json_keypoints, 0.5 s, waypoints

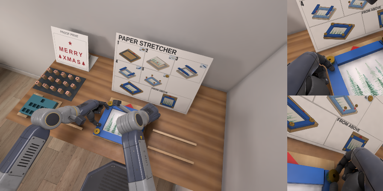R 482 -67 831, 0 0 -100, 92 -39 0, 9, tips 16 30 106, 18 63 108, 7 44 70, -10 40 63, -21 41 56. L 412 125 847, 0 -42 -91, -100 -2 1, 47, tips 15 -4 124, 14 -90 124, 7 -43 74, -10 -40 66, -21 -39 59. Base. Camera 261 -104 1470, 45 12 -88, 33 -94 4
{"right": {"points": [482.9, -66.8, 950.9, 469.3, -61.3, 830.9, 495.6, -72.4, 830.8], "thumb": [16.3, 30.0, 106.4], "index": [17.7, 62.9, 108.1], "middle": [6.6, 44.3, 69.7], "ring": [-9.7, 40.1, 62.5], "little": [-21.4, 40.8, 55.8]}, "left": {"points": [411.9, 175.4, 955.7, 378.2, 124.0, 847.3, 445.4, 125.2, 846.6], "thumb": [14.7, -4.4, 123.9], "index": [14.4, -90.0, 124.4], "middle": [6.6, -43.4, 73.7], "ring": [-10.3, -40.3, 65.7], "little": [-21.4, -39.3, 59.5]}, "base": [0.0, 0.0, 0.000]}

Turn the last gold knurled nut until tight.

{"right": {"points": [484.6, -62.6, 951.5, 469.1, -56.2, 831.5, 499.6, -69.0, 831.4], "thumb": [6.3, 27.3, 107.3], "index": [29.8, 64.6, 108.1], "middle": [6.6, 44.3, 68.9], "ring": [-9.7, 40.5, 62.2], "little": [-21.0, 40.8, 55.4]}, "left": {"points": [411.4, 173.6, 948.2, 376.3, 122.9, 840.2, 441.8, 123.1, 838.6], "thumb": [13.0, -5.6, 124.0], "index": [14.6, -88.4, 124.5], "middle": [6.6, -43.4, 73.8], "ring": [-10.4, -40.4, 65.6], "little": [-21.2, -38.5, 59.5]}, "base": [0.8, -0.1, 0.000]}
